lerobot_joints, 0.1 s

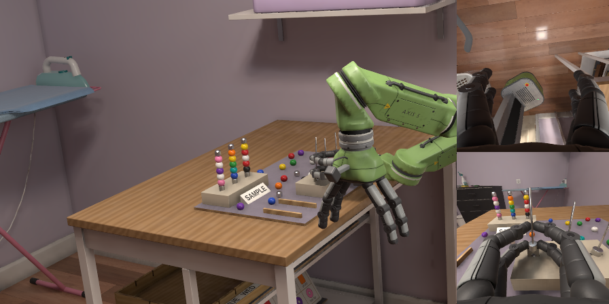R joints -27 -22 24 74 65 61 2, 543 -181 88, 91 -41 -5, -41 -91 -2, 0, tips 18 -9 145, 18 7 145, -18 14 146, -18 -14 146. L joints 36 -17 75 56 117 152 -132, 409 435 157, 0 0 -100, 84 -54 0, 126, tips 18 74 147, 18 -74 147, -18 -74 147, -18 74 147. Torso joints 691. Base. Camera 350 1729 676, 21 -94 -27, -98 -19 -11
{"right_j1.pos": -27.0, "right_j2.pos": -22.4, "right_j3.pos": 23.8, "right_j4.pos": 73.6, "right_j5.pos": 65.2, "right_j6.pos": 60.5, "right_j7.pos": 1.8, "right_grip.pos": 0, "right_thumb_x.pos": 18.4, "right_thumb_y.pos": -9.0, "right_thumb_z.pos": 144.7, "right_index_x.pos": 18.4, "right_index_y.pos": 7.0, "right_index_z.pos": 144.8, "right_middle_x.pos": -18.4, "right_middle_y.pos": 13.5, "right_middle_z.pos": 146.1, "right_ring_x.pos": -18.4, "right_ring_y.pos": -14.1, "right_ring_z.pos": 146.3, "left_j1.pos": 36.0, "left_j2.pos": -17.3, "left_j3.pos": 75.4, "left_j4.pos": 55.9, "left_j5.pos": 116.8, "left_j6.pos": 151.7, "left_j7.pos": -131.9, "left_grip.pos": 100, "left_thumb_x.pos": 18.4, "left_thumb_y.pos": 74.0, "left_thumb_z.pos": 146.6, "left_index_x.pos": 18.4, "left_index_y.pos": -74.1, "left_index_z.pos": 146.5, "left_middle_x.pos": -18.4, "left_middle_y.pos": -74.1, "left_middle_z.pos": 146.5, "left_ring_x.pos": -18.4, "left_ring_y.pos": 74.1, "left_ring_z.pos": 146.5, "t1.pos": 691.1, "forward.pos": 0.0, "left.pos": 0.0, "turn_left.pos": 0.0}

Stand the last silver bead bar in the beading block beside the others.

{"right_j1.pos": -26.9, "right_j2.pos": -20.6, "right_j3.pos": 22.1, "right_j4.pos": 71.3, "right_j5.pos": 63.4, "right_j6.pos": 60.9, "right_j7.pos": 4.6, "right_grip.pos": 0, "right_thumb_x.pos": 18.4, "right_thumb_y.pos": -9.0, "right_thumb_z.pos": 144.2, "right_index_x.pos": 18.4, "right_index_y.pos": 6.0, "right_index_z.pos": 143.8, "right_middle_x.pos": -18.4, "right_middle_y.pos": 7.3, "right_middle_z.pos": 143.4, "right_ring_x.pos": -18.4, "right_ring_y.pos": -7.3, "right_ring_z.pos": 143.7, "left_j1.pos": 36.0, "left_j2.pos": -17.3, "left_j3.pos": 75.4, "left_j4.pos": 55.9, "left_j5.pos": 116.8, "left_j6.pos": 151.7, "left_j7.pos": -131.9, "left_grip.pos": 100, "left_thumb_x.pos": 18.4, "left_thumb_y.pos": 74.0, "left_thumb_z.pos": 146.6, "left_index_x.pos": 18.4, "left_index_y.pos": -74.1, "left_index_z.pos": 146.5, "left_middle_x.pos": -18.4, "left_middle_y.pos": -74.1, "left_middle_z.pos": 146.5, "left_ring_x.pos": -18.4, "left_ring_y.pos": 74.1, "left_ring_z.pos": 146.5, "t1.pos": 691.1, "forward.pos": -0.1, "left.pos": 0.0, "turn_left.pos": 0.0}
